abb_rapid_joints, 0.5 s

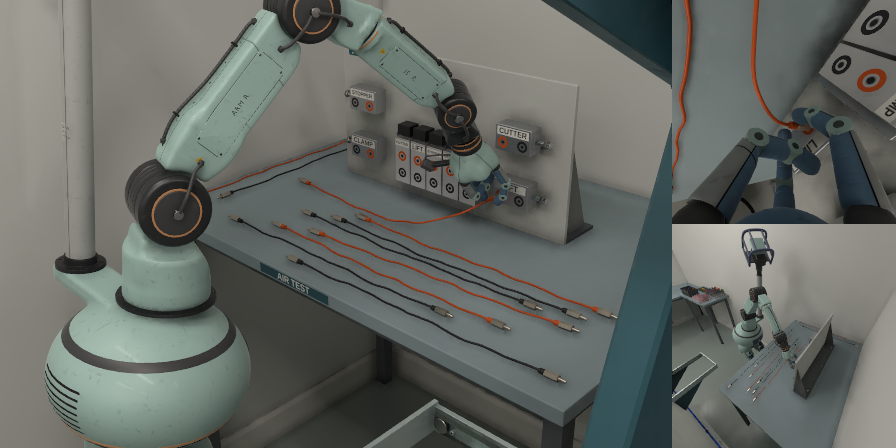R joints 17 28 95 26 25 -39, 594 -154 89, 44 1 -90, 90 3 44, 28, tips 0 28 101, 16 10 147, -16 10 147. Torso joints 249. Base. Camera -644 -1115 778, 59 68 -43, 74 -67 -4
MoveAbsJ [17.4,28.4,95.2,25.6,24.6,-39.4], vmax, fine, tool0;
g_MoveTo 27.8;
Set_thumb [0.0,27.8,100.8];
Set_index [15.9,9.9,147.0];
Set_middle [-16.2,10.2,147.1];
Set_torso [249.4];
Set_base [0.0,0.0,0.0];

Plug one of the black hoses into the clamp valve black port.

MoveAbsJ [17.7,25.4,97.3,25.2,25.5,-39.2], vmax, fine, tool0;
g_MoveTo 26.5;
Set_thumb [0.0,28.4,101.6];
Set_index [15.1,9.1,146.9];
Set_middle [-14.9,8.9,146.6];
Set_base [-0.1,0.0,0.0];
